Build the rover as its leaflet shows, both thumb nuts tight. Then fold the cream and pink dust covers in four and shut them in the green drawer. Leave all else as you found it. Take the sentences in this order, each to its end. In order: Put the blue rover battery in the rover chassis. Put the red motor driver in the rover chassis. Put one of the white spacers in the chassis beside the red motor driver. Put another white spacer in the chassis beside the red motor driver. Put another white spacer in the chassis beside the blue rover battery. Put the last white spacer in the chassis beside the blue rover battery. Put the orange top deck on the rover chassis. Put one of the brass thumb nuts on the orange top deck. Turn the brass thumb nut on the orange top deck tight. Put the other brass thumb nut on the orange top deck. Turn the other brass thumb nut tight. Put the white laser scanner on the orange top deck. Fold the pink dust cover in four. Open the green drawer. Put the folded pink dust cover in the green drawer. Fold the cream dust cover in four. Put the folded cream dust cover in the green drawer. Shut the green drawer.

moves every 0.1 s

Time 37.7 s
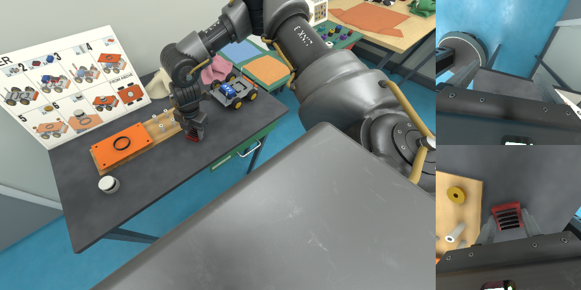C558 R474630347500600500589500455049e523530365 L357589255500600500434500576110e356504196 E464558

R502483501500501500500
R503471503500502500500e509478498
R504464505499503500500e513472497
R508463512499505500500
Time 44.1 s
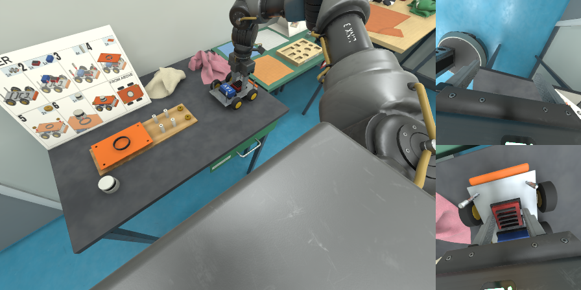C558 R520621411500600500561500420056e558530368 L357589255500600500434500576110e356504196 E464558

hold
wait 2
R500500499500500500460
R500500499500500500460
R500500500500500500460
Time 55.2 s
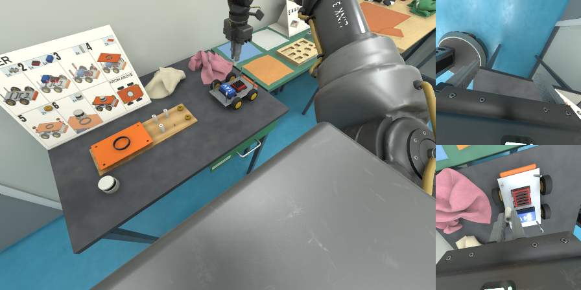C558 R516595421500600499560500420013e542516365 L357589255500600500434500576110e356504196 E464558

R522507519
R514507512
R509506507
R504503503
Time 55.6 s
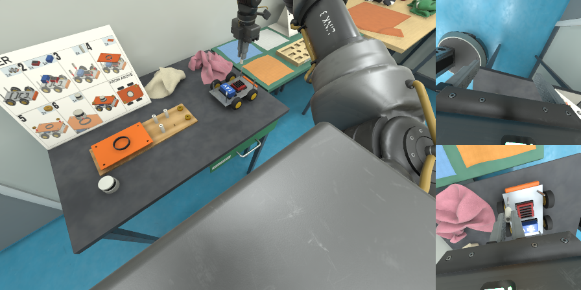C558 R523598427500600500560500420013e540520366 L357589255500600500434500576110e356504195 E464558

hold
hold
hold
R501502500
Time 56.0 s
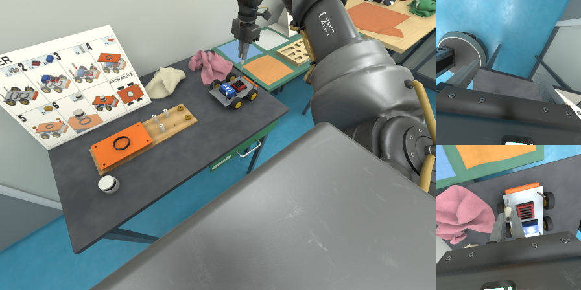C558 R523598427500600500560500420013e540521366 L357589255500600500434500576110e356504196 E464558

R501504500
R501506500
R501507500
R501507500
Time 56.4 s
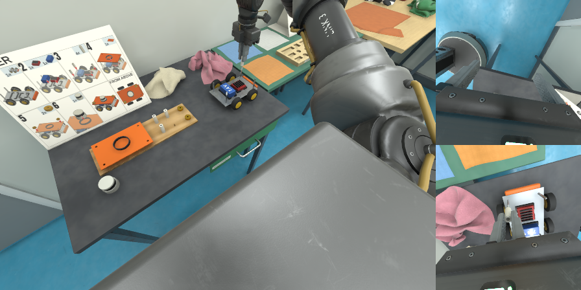C558 R523601427500600500560500420013e541522367 L357589255500600500434500576110e356504196 E464558

R500506500
R499506500
R500506500
R500505500
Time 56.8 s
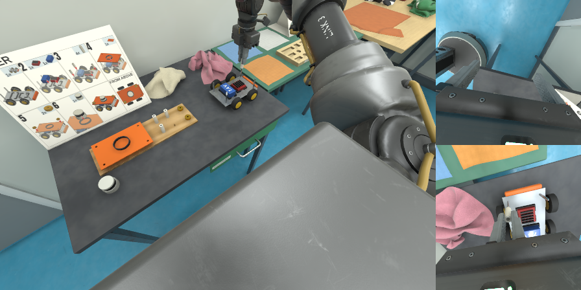C558 R523603427500600500560500420013e541523367 L357589255500600500434500576110e356504196 E464558

R500504500
hold
hold
hold
R500503500
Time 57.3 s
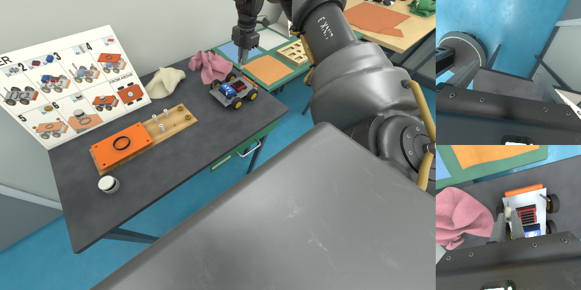C558 R523604427500600500560500420013e541524367 L357589255500600500434500576110e356504196 E464558

R500508500
R500512500
R500515500
R500516499
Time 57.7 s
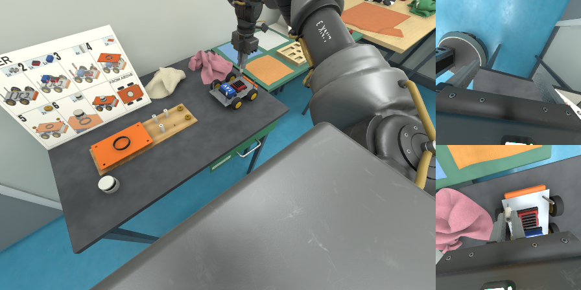C558 R523609427500600500560500420013e541527368 L357589255500600500434500576110e356504196 E464558

R500516499e503515503
R500516500
R500515500
R500511500
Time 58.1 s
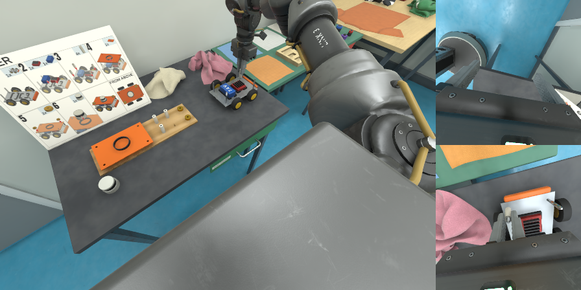C558 R523616427500600500560500420013e542532369 L357589255500600500434500576110e356504196 E464558

R500508500
R500505500
R500503500
hold
hold
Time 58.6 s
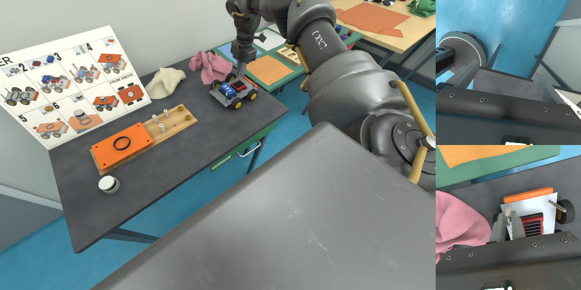C558 R523618428500600500560500420013e542534369 L357589255500600500434500576110e355504196 E464558

R500502500500500500517
hold
hold
hold
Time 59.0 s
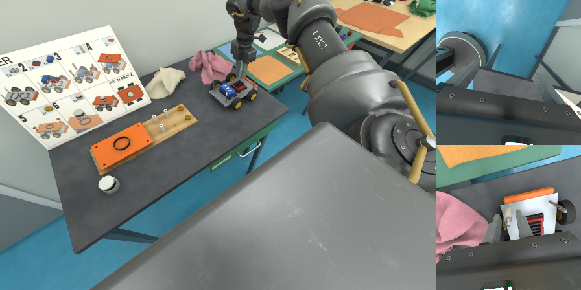C558 R523618427500600500560500420030e542534369 L357589255500600500434500576110e355504196 E464558

hold
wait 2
R500492500500500500503
R500483500500500500504
R499471499
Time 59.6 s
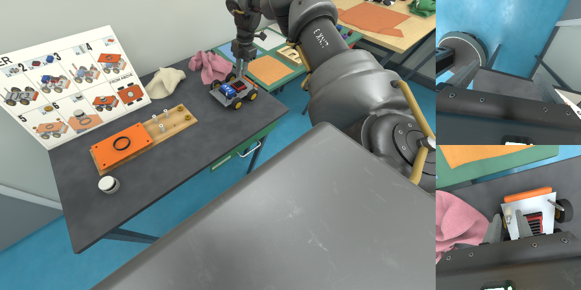C558 R523616427500600500560500420030e542532368 L357589255500600500434500576110e355504195 E464558

R496465496
R486470490
R477481483
R469491477
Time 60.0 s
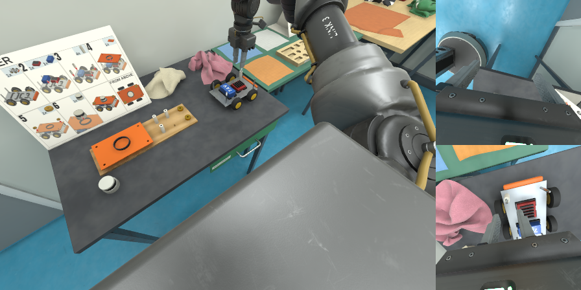C558 R518604424500600500560500420034e543524367 L357589255500600500434500576110e355504196 E464558

R464497474
R462500473
R461500472e492494498
R462500472
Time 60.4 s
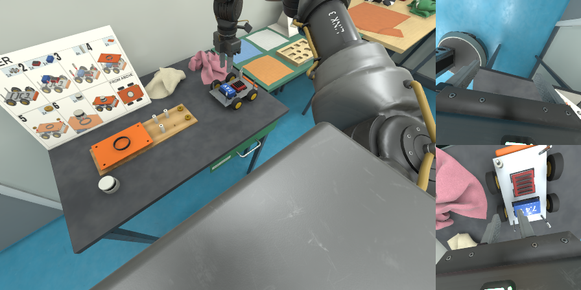C558 R503603413500600500560500420034e542521367 L357589255500600500434500576110e355504196 E464558

R462499472e485493497
R463500473e482492496
R462500473e479493496
R462500473
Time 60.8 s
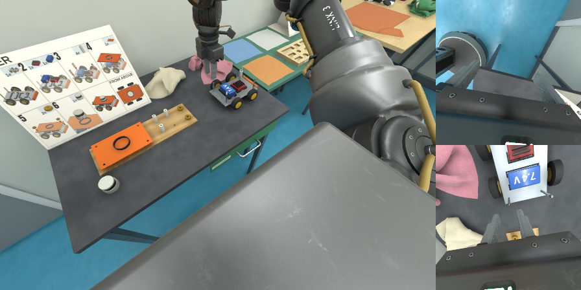C558 R489602403500600500560500420034e535518365 L357589255500600500434500576110e356504196 E464558

R461500472
R462500472
R462500472e473497493
R462502473e470493490
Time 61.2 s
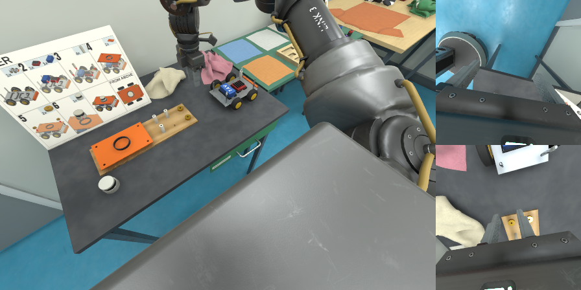C558 R471603390500600500560500420034e524518363 L357589255500600500434500576110e356504196 E464558

R462503473e468495489
R463507473
R464511473
R465514475
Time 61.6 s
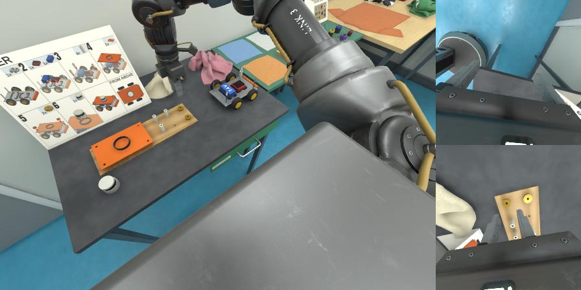C558 R456606379500600500560500420034e511518359 L357589255500600500434500576110e356504196 E464558

R467517477
R473522480
R481526486
R490527492
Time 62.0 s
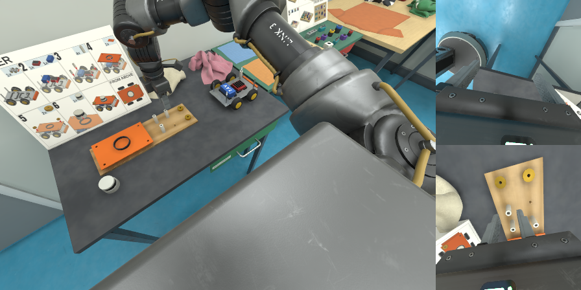C558 R445613371500600500560500420034e501525356 L357589255500600500434500576110e356504196 E464558

R496525497
R500519500
R500512500
R500506500
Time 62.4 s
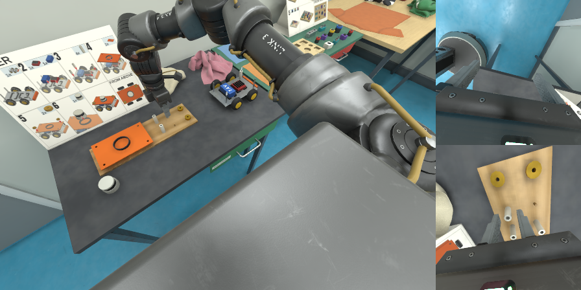C558 R443622370500600500560500420034e499531356 L357589255500600500434500576110e356504196 E464558

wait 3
R501499500500500500466
hold
hold
R500500500
hold
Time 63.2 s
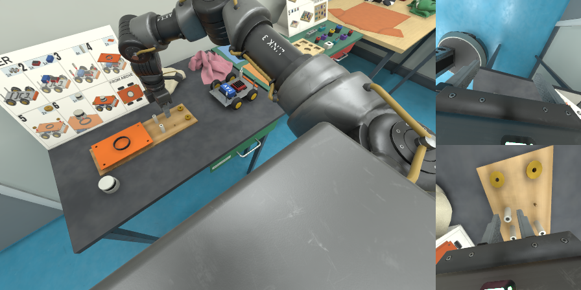C558 R443623370500600500560500420034e499531356 L357589255500600500434500576110e356504196 E464558

hold
hold
hold
hold
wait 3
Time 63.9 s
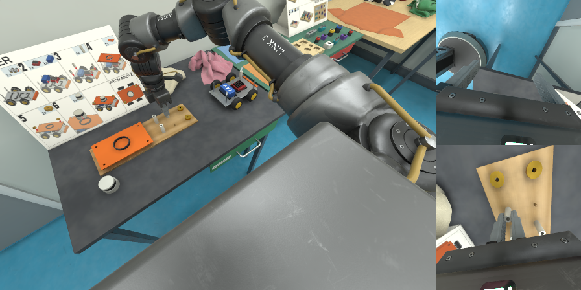C558 R443623370500600500560500420013e499531356 L357589255500600500434500576110e356504196 E464558

R500492500
R501482500
R505471502
R511466503
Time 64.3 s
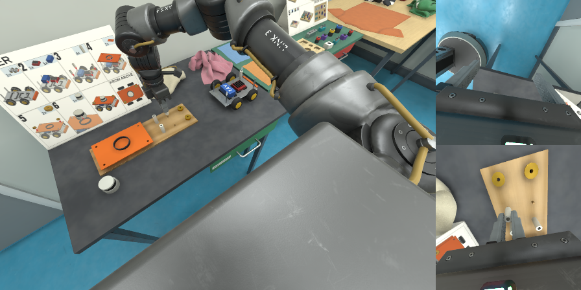C558 R444617370500600500560500420013e501527356 L357589255500600500434500576110e356504196 E464558

R522467508
R531471512e531475508
R537474514e535473507
R539476514e536476506
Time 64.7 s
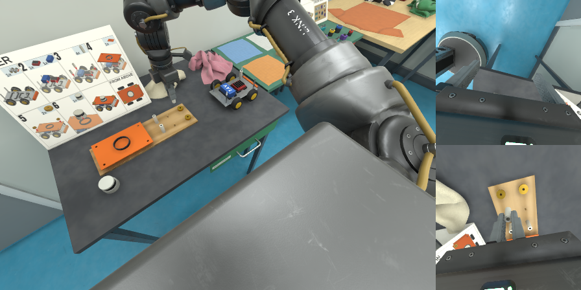C558 R453605374500600500560500420013e513516359 L357589255500600500434500576110e356504196 E464558

R540479515e537483507
R540482515e537488507
R542489517e538491506
R543495518
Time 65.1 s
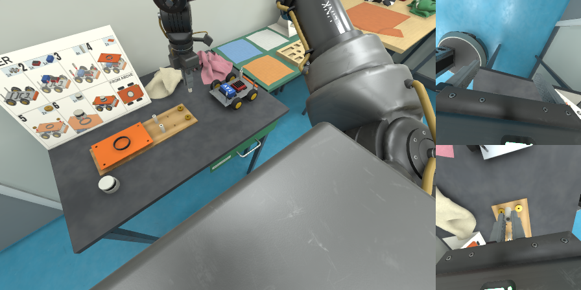C558 R472597381500600500560500420013e528511362 L357589255500600500434500576110e356504196 E464558

R544498519
R544498518
R545499518
R545499518
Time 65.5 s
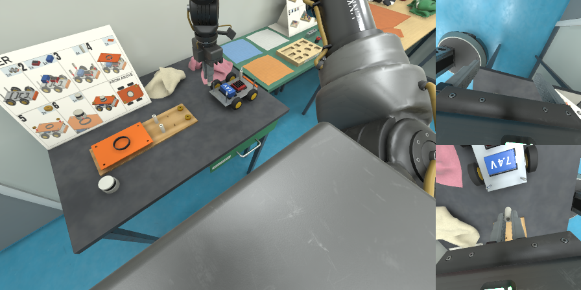C558 R490596388500600500560500420013e544511363 L357589255500600500434500576110e356504196 E464558

R544499518
R544499519e531499498
R543499519e529499497
R543499518e528500496
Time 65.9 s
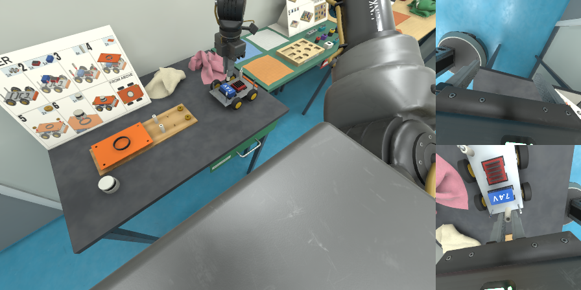C558 R508596396500600500560500420013e558511363 L357589255500600500434500576110e356504196 E464558

R544499518
R544499518
R542500517
R538502516
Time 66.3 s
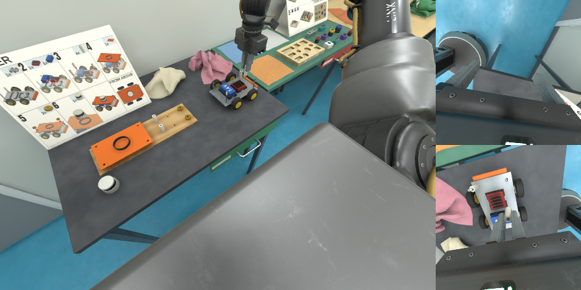C558 R526595404500600500561500420013e569512361 L357589255500600500434500576110e355504196 E464558

R530507515
R521511512
R513512508
R507508505
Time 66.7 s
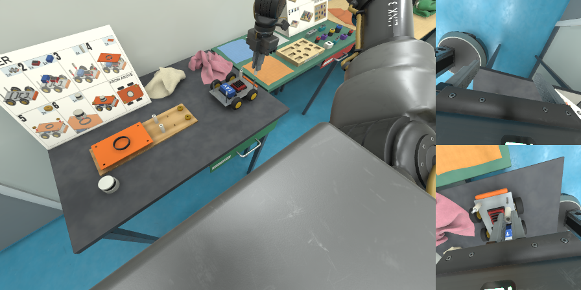C558 R536599409500600500560500420013e572515361 L357589255500600500434500576110e356504196 E464558

R503504502
hold
R500500500
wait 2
R500502500
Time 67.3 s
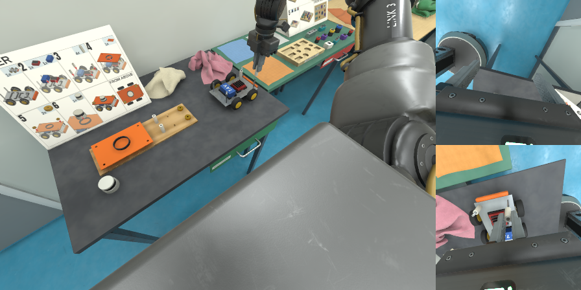C558 R537600409500600500560500420013e573516361 L357589255500600500434500576110e356504196 E464558

R500504500
R500505500
R500506501
R500507500
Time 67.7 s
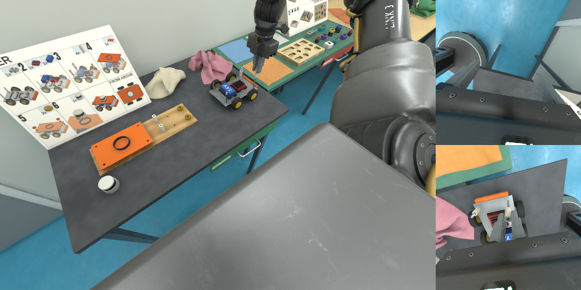C558 R537602409500600500560500420013e572517362 L357589255500600500434500576110e356504196 E464558

R500507500
R500507500
R500506500
R500505500
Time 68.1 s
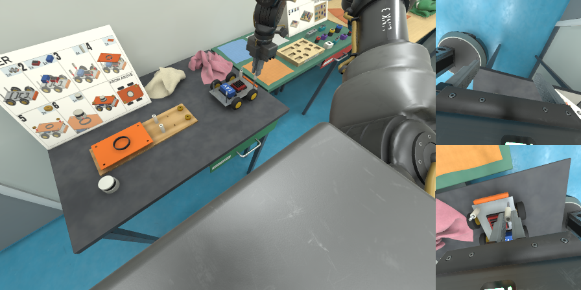C558 R537605410500600500560500420013e572519362 L357589255500600500434500576110e356504196 E464558

R500503500
R500502500
hold
hold
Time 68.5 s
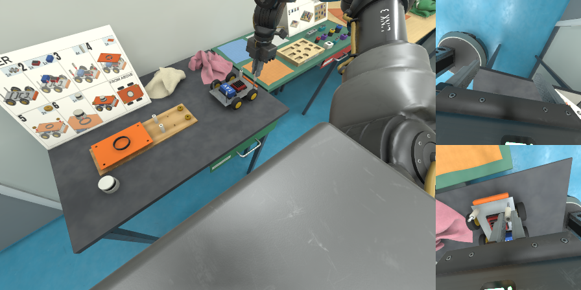C558 R537606410500600500560500420013e572519363 L357589255500600500434500576110e356504196 E464558

hold
R500504500
R500509500
R500514500
R500516500
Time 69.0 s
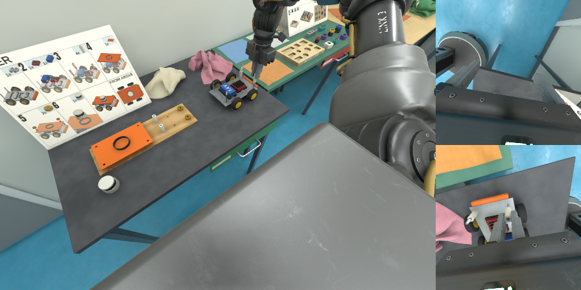C558 R537609410500600500560500420013e572521363 L357589255500600500434500576110e356504196 E464558

R500516500e503516503
R500516500e502515503
R501513500
R500510500
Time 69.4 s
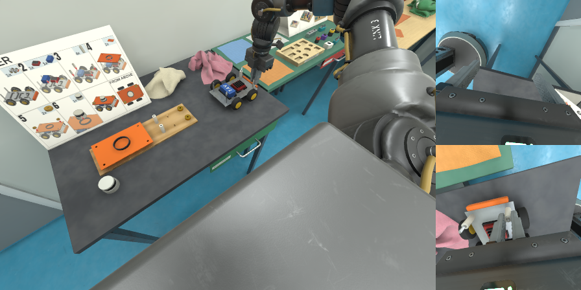C558 R537616409500600500560500420013e573526364 L357589255500600500434500576110e355504196 E464558

R500506500
R500504500
hold
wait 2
R500502500500500500517
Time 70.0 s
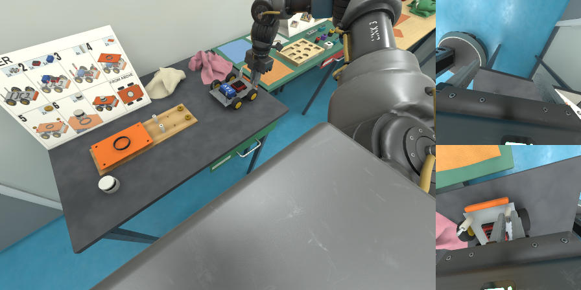C558 R537617410500600500560500420013e573527364 L357589255500600500434500576110e356504196 E464558

hold
hold
hold
hold
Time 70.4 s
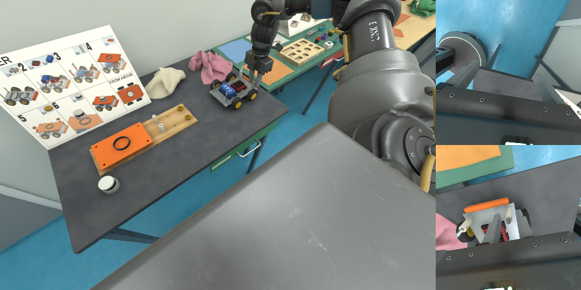C558 R537618410500600500560500420030e573527364 L357589255500600500434500576110e356504196 E464558

hold
hold
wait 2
R500492500500500500503
R500483499500500500504
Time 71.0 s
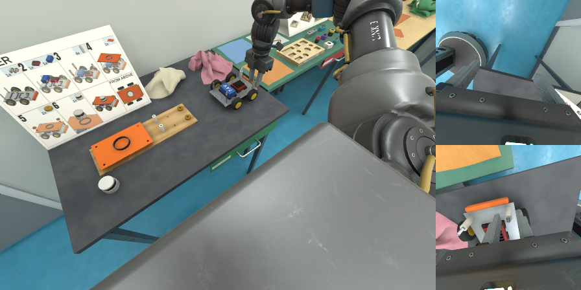C558 R537616409500600500560500420034e573527364 L357589255500600500434500576110e356504195 E464558

R498472499
R496466498
R486470494
R476481490
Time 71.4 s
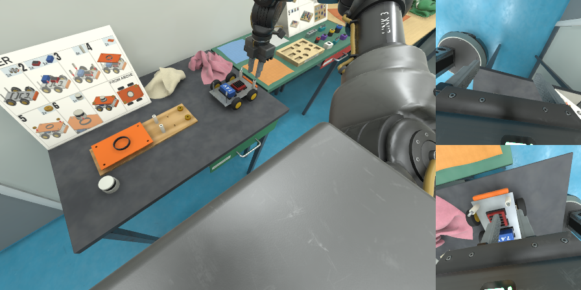C558 R533604408500600500560501420034e573521363 L357589255500600500434500576110e355504196 E464558

R466491487
R460497484
R457500483e475494504
R457500483
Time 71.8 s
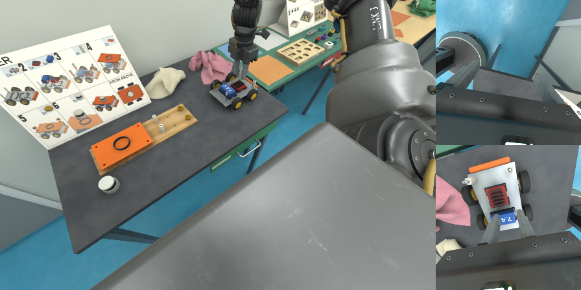C558 R517603401500600500560500420034e564519364 L357589255500600500434500576110e356504196 E464558

R457499483
R457500482
R458501483
R458500483
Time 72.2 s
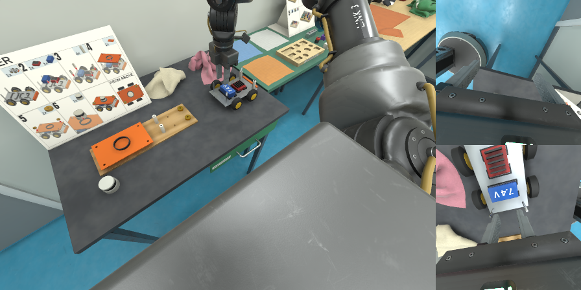C558 R501603395500600500560500420034e552518366 L357589255500600500434500576110e356504196 E464558

R458500483
R458500483e465496498
R458500483e462489494
R458499483e462491493
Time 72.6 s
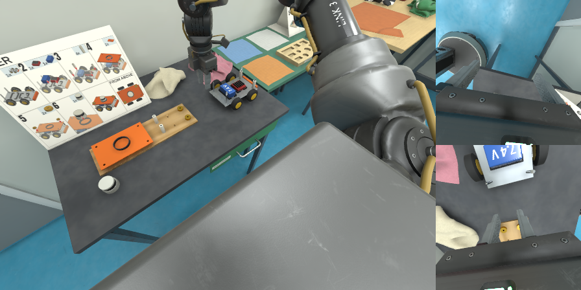C558 R482603387500600500560500420034e537516365 L357589255500600500434500576110e356504196 E464558

R458499483e463497493
R457500483e462501493
R457500483e462502491
R457500482e461502489
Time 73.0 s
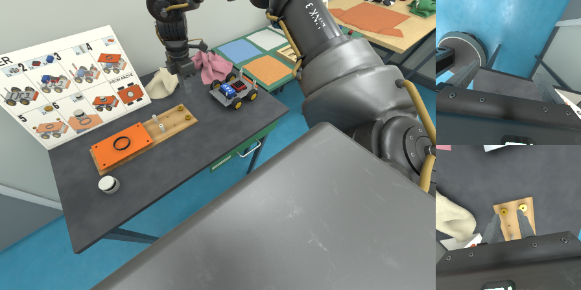C558 R464603380500600500560500420034e522515361 L357589255500600500434500576110e356504196 E464558

R458502481
R459503481
R462508479
R464512477
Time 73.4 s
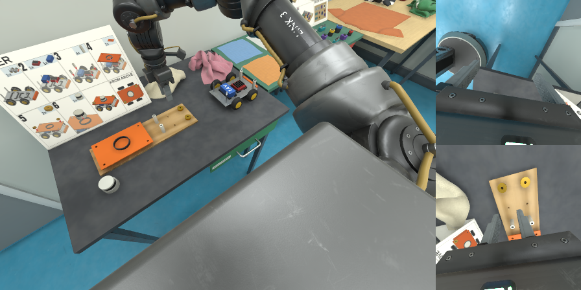C558 R447605372500600500560500420034e506518356 L357589255500600500434500576110e356504196 E464558

R466515476
R468517477
R474521482
R483526487
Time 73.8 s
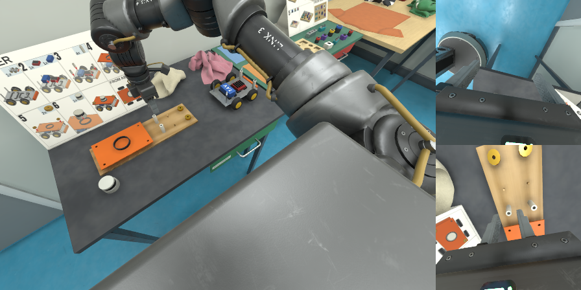C558 R435613363500600500560500420034e494524351 L357589255500600500434500576110e356504196 E464558

R492527493
R497524498
R499518500
R500512500
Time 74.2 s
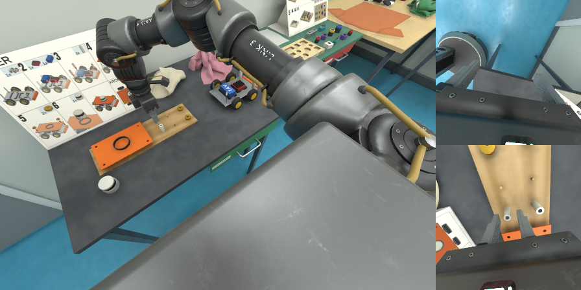C558 R434622362500600500560500420034e490531350 L357589255500600500434500576110e356504196 E464558

hold
hold
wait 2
R500500500500500500466
hold
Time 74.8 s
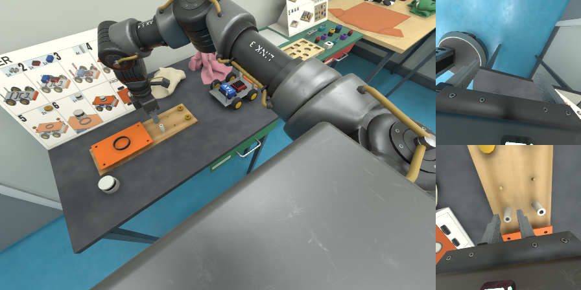C558 R434623362500600500560500420034e490532350 L357589255500600500434500576110e356504196 E464558

hold
hold
hold
hold
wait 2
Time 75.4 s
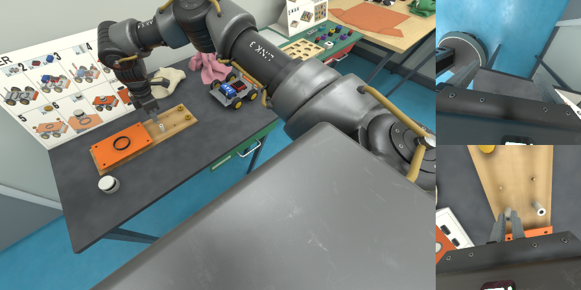C558 R434623362500600500560500420013e490532350 L357589255500600500434500576110e356504196 E464558

R500492500e501491499
R501483500
R505471503
R510466506
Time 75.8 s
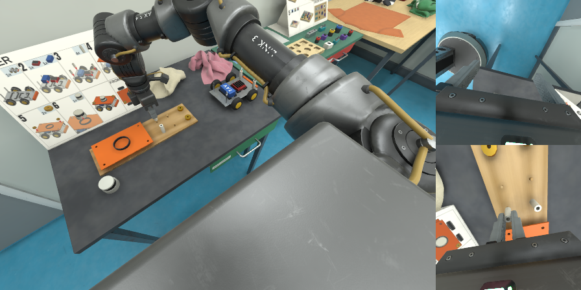C558 R434617362500600500560500420013e492527350 L357589255500600500434500576110e356504196 E464558

R518466513
R527471519
R532474522
R534476523
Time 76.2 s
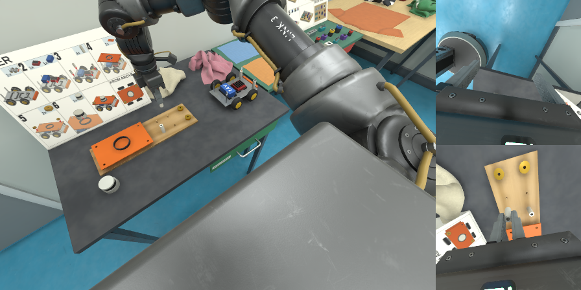C558 R444604369500600500560500420013e502518354 L357589255500600500434500576110e356504196 E464558

R534478524
R535482525e530484508
R536489525
R538494527
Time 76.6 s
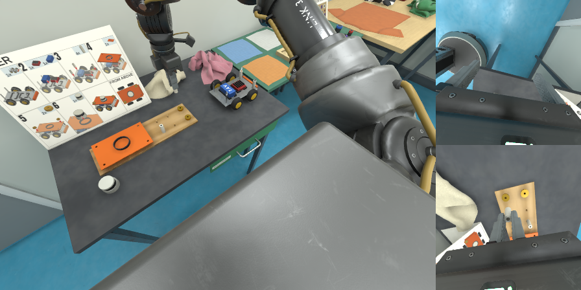C558 R458597380500600500561500420013e515512358 L357589255500600500434500576110e356504196 E464558

R539498527
R540498528
R539498527
R539499527
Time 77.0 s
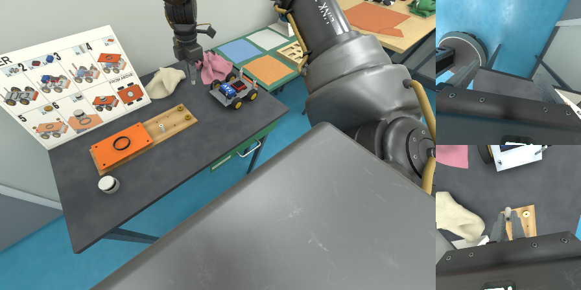C558 R474596391500600500560500420013e527512362 L357589255500600500434500576110e356504196 E464558

R537500525
R533502523
R526507519e514503503
R519511514e509505503
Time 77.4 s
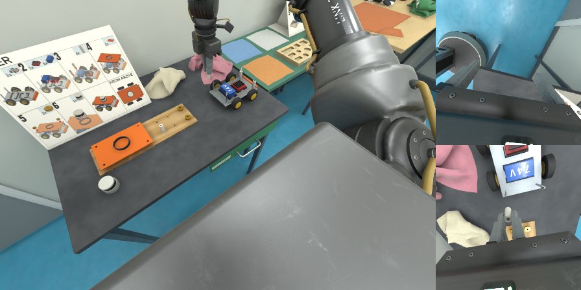C558 R488597400500600500560500420013e536513364 L357589255500600500434500576110e355504196 E464558

R511511508e506505502
R507509505
hold
R502501501
